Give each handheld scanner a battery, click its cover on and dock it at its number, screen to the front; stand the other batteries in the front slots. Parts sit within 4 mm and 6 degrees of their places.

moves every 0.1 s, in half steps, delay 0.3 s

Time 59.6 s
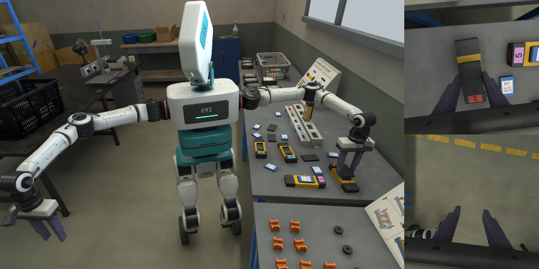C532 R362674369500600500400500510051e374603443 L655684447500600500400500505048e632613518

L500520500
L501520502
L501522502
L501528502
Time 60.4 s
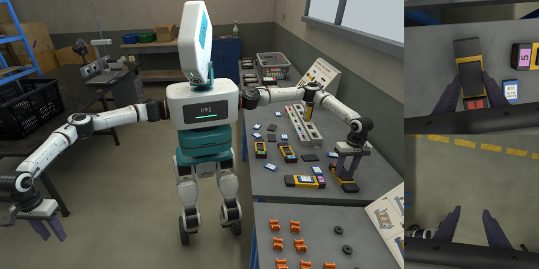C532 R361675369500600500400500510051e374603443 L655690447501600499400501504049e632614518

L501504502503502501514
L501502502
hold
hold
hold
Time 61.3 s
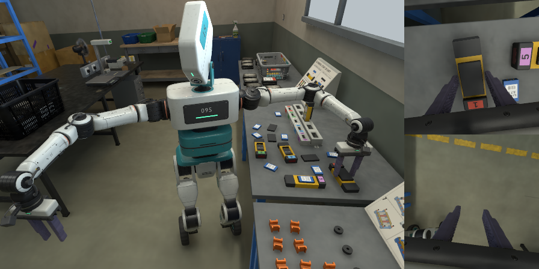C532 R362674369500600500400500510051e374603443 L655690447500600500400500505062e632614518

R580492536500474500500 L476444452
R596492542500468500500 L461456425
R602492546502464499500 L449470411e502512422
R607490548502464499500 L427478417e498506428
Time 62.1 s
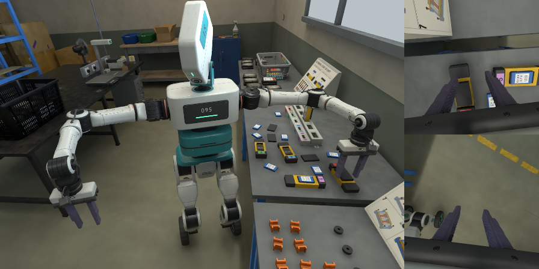C532 R388672380499600500402499479051e368603454 L645676430500600500400500504062e632616502

R607490548503464497500e518480476 L386486495
R597492544503466497500 L383488505
R585492538502470499500 L386488510
R566494529502478499500 L394488513
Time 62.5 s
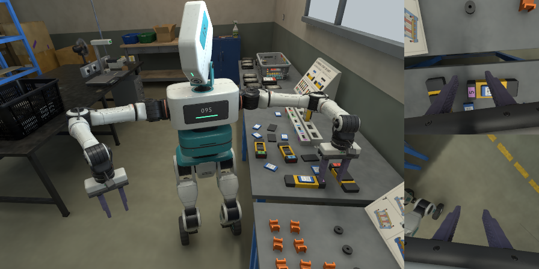C532 R411670391499600499412498453051e369601452 L622672422501600500400501504062e630617495

R544498519502486499500 L406490515
R522500510 L429492513
L451494509
R500500500 L476498505
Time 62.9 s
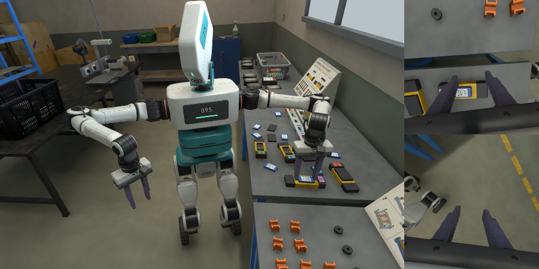C532 R433668400499600500427499432051e374597446 L595669424501600500400501504062e629617488

hold
hold
L500500500
hold
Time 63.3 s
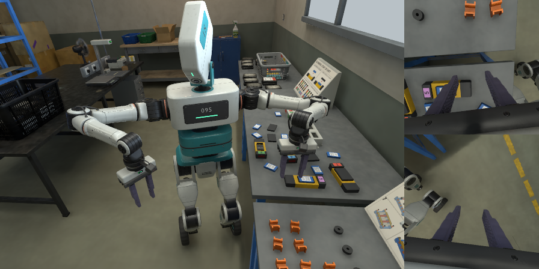C532 R436667401499600500428500430051e375597445 L583667426501600500400501505062e627618484

B500500504
B500500510
B500500517
B500500524
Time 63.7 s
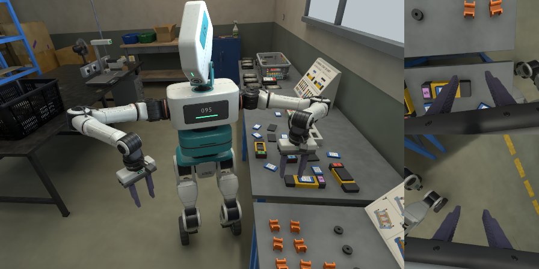C532 R436668401500600500428500430051e375597445 L583667426500600500400500504062e627618484

R502500499 B500500530
B500500537
L503500501 B500500543
L503500501500498500500 B500500549
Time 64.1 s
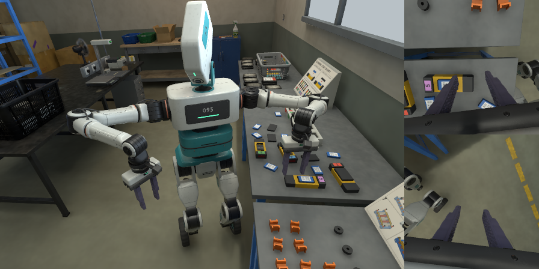C532 R442668398500600500433500426051e378597439 L588667431500600500400500499062e629618490

R500500500499498498500 B500500555
B500500560
R502500499500500500500 B500500565
B500500569
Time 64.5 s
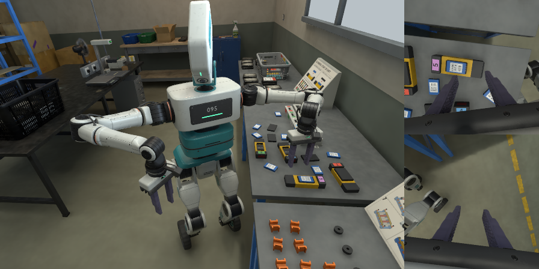C532 R458668392500600500443500418051e388597425 L599667445500600500401500484062e630618508

L501500502 B500500573
B500500576
B500500579
B500500581
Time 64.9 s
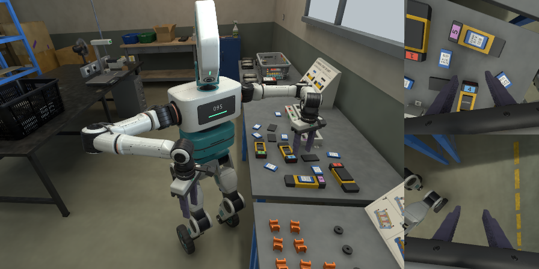C532 R484668388500600500462500408051e407597407 L610667468500600500407500465062e629618535

B500500582
B500500583
B500500584
B500500584
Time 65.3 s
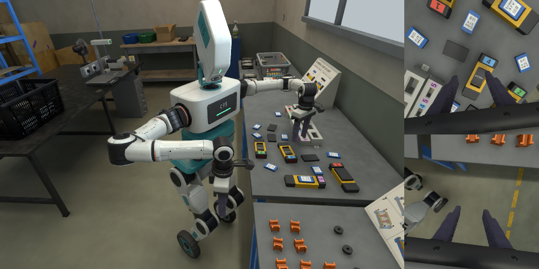C532 R514668389500600500485500401051e435597389 L617667498500600500418500443062e619618567

B500500583
B500500582
B500500580
B500500577
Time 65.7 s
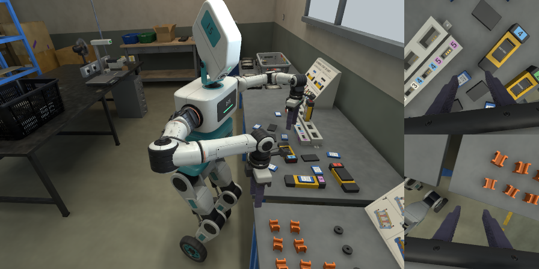C532 R545668398500600500510500401051e468597379 L617667530500600500435500424062e601618597

B500500574
B500500570
B500500566
B500500562
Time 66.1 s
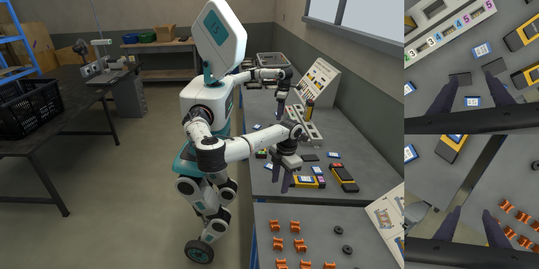C532 R567668412500600500531500405051e501597377 L610667556500600500452500412062e578618621

B500500557
B500500552
L499500498 B500500546
R497500499 B500500539
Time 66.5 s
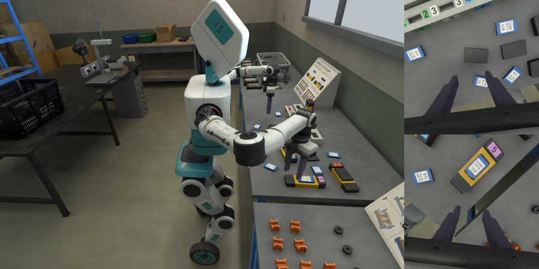C532 R588668431500600500552500414051e529597381 L598667581500600500473500404062e554618636

B500500533
L502500499 B500500527
B500500520
B500500512
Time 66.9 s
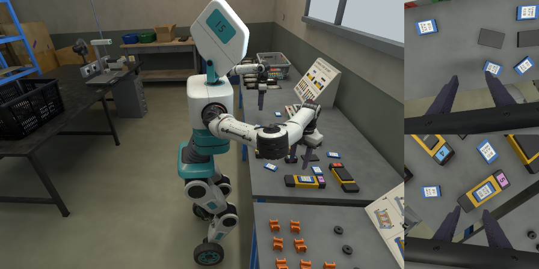C532 R598668445500600500563500422051e547597387 L588667594500600500486500401062e536618643

R499500498 L501500497 B500500505
hold
L500500500
hold
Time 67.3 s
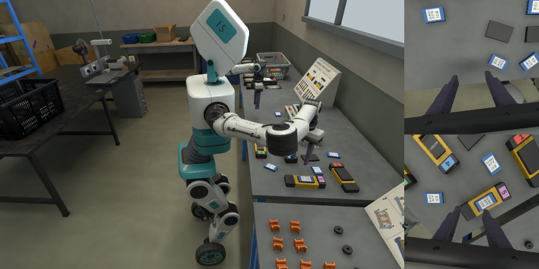C532 R601668450500600500567500426051e555597391 L583667599500600500492500400062e527618646

hold
hold
R517504499500492500526
R539508500500484500500
R568514500500472500500
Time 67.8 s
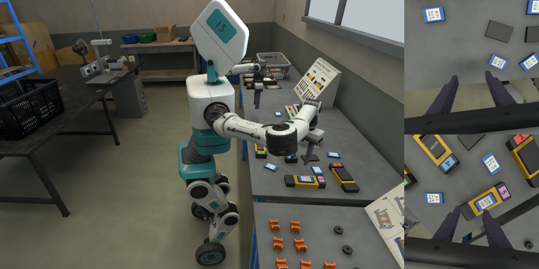C532 R601668450500600500567500426051e554597391 L584667599500600500492500400062e528618646

R591520498500462500500
R608524497500454500500
R617526497499450498500e560506560
R622526497501448497500e562510568
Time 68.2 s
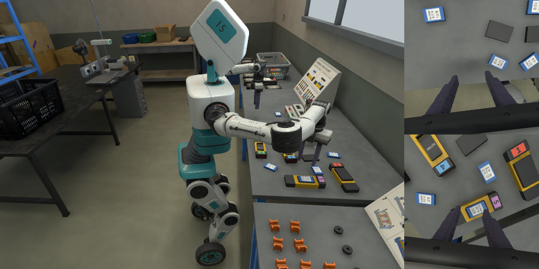C532 R612670450499600500578501437056e559597394 L583667599500600500492500400062e527618646

R621528495501448497500
R611532498500454496500
R596534498498460496500
R565532499498472496500
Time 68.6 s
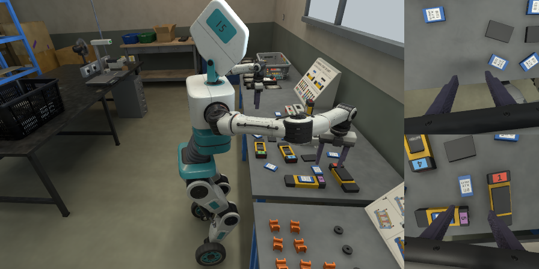C532 R637675449498600501595502470077e572599407 L584667599500600500492500400062e527618646

R535530499498486496500
R515518500
hold
R502500499
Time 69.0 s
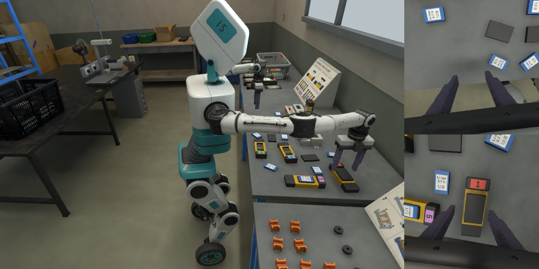C532 R653682448499600500600501494077e583606424 L584667599500600500492500400062e527618646

hold
R500502500
R500512500
R500524500
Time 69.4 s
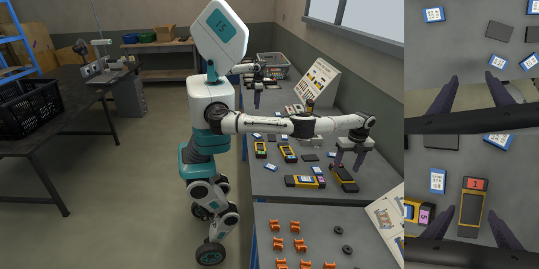C532 R655684448500600500600500496077e584607425 L583667599500600500492500400062e527618646

R500536500
R498540501500498500500
R500536500
R500528500502500499460
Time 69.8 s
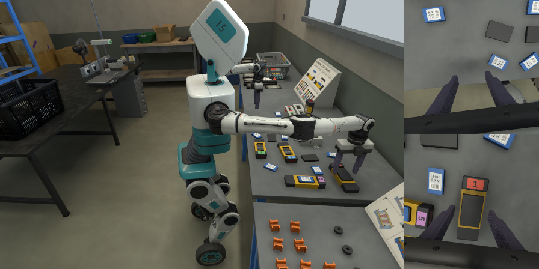C532 R655687448500600500600500495077e584608425 L583667599500600500492500400062e527618646

R500516500502500499460
R499506498500500500460
R500502500500500500460
R500500500500500500490
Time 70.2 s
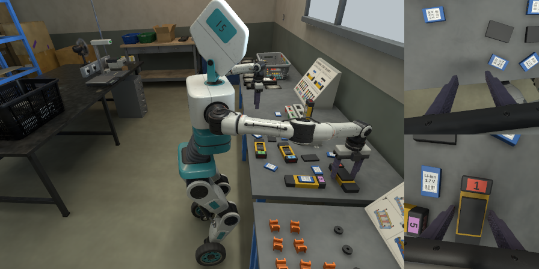C532 R655695448500600500600500496077e585612426 L583667599500600500492500400062e527618646

R500500500500500500490
R500500500500500500490
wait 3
R500480500 L508490488495508494522
R499458503 L518480472488516488500
R492432517506500499500 L528464454480528480500
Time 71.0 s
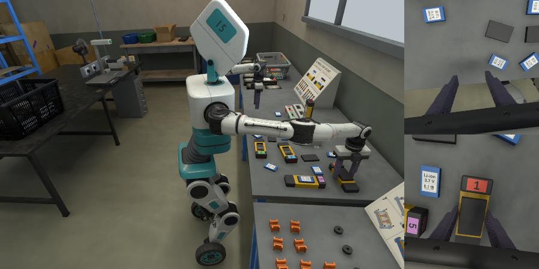C532 R655695448500600500600500496058e585613425 L583667599500600500492500400062e527618646

R479418536513498500500 L538452439473540470500
R465422562523496503500 L543444425466548465500
R450434589535496504500e478476462 L544438418463552462500
R442444604541494503500e476486458 L544436418462554460500
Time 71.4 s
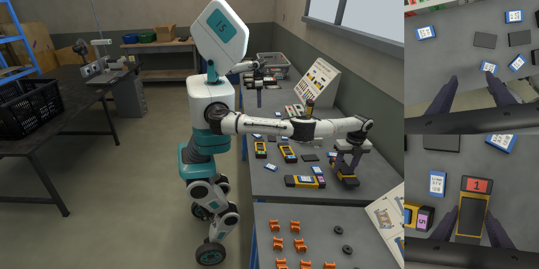C532 R654688450500600502600500496058e584609424 L587663593508599491479493402065e527617646

R438448610543494502500 L542434419461554458500
R437448612546494503500 L540434420461554458500
R436450610546494505500 L539434421462554460500
R436448610547494503500 L539432416460554461500
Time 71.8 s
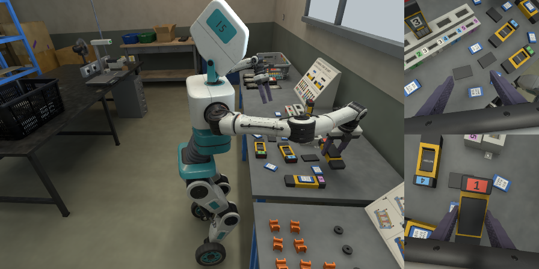C532 R643671470499596528600501500058e579603415 L597648573525586455436480426084e525618647

R436448610547494503500 L536434415462552460500
R436446610546492503500e492520486 L532444417466546465500
R437446608546494503500e497522493 L528458421473536470500
R443448601543494502500e498528495 L517482437483522481500
